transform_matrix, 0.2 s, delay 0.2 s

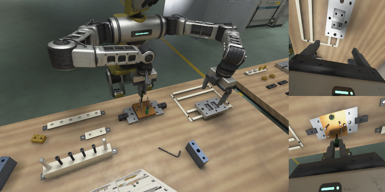R 335 -85 120, 0 0 -100, -2 -100 0, 15. L 500 200 158, 0 0 -100, 100 -3 0, 104. Base. Camera 813 -338 627, -62 35 -70, 42 90 8
right matrix: 1.000 -0.025 0.001 0.335 -0.025 -1.000 0.000 -0.085 0.001 0.000 -1.000 0.120; gripper: 0.015
left matrix: 0.034 0.999 0.002 0.500 0.999 -0.034 -0.002 0.200 -0.002 0.002 -1.000 0.158; gripper: 0.104
base: 0.000 0.000 0.000

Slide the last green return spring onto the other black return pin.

right matrix: 1.000 -0.025 0.001 0.336 -0.025 -1.000 0.002 -0.085 0.001 -0.002 -1.000 0.093; gripper: 0.000
left matrix: 0.035 0.999 0.003 0.500 0.999 -0.035 -0.002 0.200 -0.002 0.003 -1.000 0.158
